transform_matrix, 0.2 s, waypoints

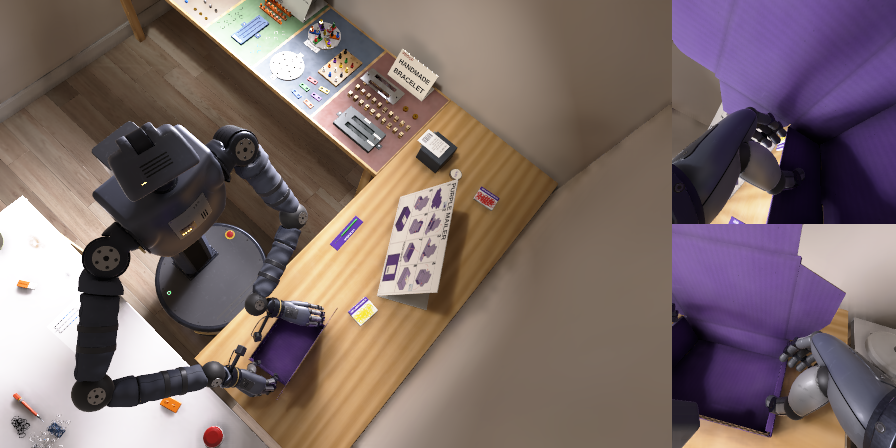R 528 -155 86, -4 48 -88, 100 3 -3, 53, tips 16 13 124, 22 81 125, 3 81 125, -13 81 121, -28 83 109. L 525 71 72, 29 43 -86, -85 -30 -44, 52, tips 21 -15 124, 19 -84 125, 4 -80 125, -12 -81 121, -28 -82 109. Base. Camera 630 -170 1683, -16 33 -93, 75 65 10
right matrix: -0.015 0.999 -0.037 0.528 0.876 0.031 0.481 -0.155 0.482 -0.025 -0.876 0.086; gripper: 0.053; thumb: 0.016 0.013 0.124; index: 0.022 0.081 0.125; middle: 0.003 0.081 0.125; ring: -0.013 0.081 0.121; little: -0.028 0.083 0.109
left matrix: 0.446 -0.845 0.294 0.525 -0.853 -0.301 0.427 0.071 -0.273 -0.441 -0.855 0.072; gripper: 0.052; thumb: 0.021 -0.015 0.124; index: 0.019 -0.084 0.125; middle: 0.004 -0.080 0.125; ring: -0.012 -0.081 0.121; little: -0.028 -0.082 0.109
base: 0.000 0.000 0.000

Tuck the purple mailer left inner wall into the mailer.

right matrix: -0.007 0.998 -0.056 0.526 0.880 0.033 0.474 -0.157 0.475 -0.046 -0.879 0.074; gripper: 0.049; thumb: 0.006 0.015 0.123; index: 0.012 0.082 0.124; middle: 0.011 0.077 0.127; ring: -0.013 0.082 0.121; little: -0.028 0.084 0.109
left matrix: 0.357 -0.893 0.274 0.524 -0.891 -0.238 0.385 0.075 -0.279 -0.382 -0.881 0.063; gripper: 0.050; thumb: 0.013 -0.016 0.124; index: 0.021 -0.080 0.125; little: -0.028 -0.083 0.109
